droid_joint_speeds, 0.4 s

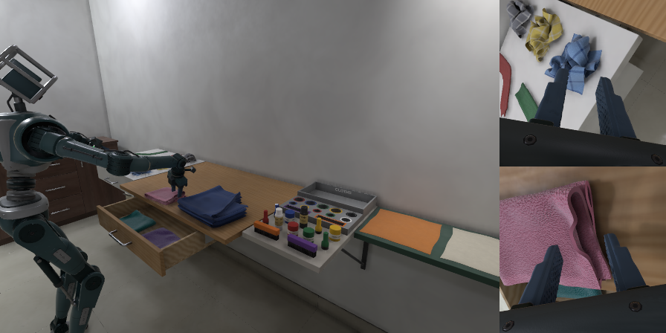R joints 61 54 -70 69 -82 70 6, 536 -343 876, 9 38 -92, 4 -92 -38, 44. L joints 108 84 -132 135 19 -40 -171, 452 282 1002, 79 -18 -58, -61 -29 -74, 29. Torso joints 442. Base. Camera -163 -1512 1403, 71 64 -29, 67 -74 -1

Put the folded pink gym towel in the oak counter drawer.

[0.12, 0.07, -0.06, 0.23, -0.21, 0.07, 0.27, 0.55, 0.00, 0.00, 0.00, 0.00, 0.00, 0.00, 0.00, 0.73, 0.000, 0.000, 0.000, 0.000]
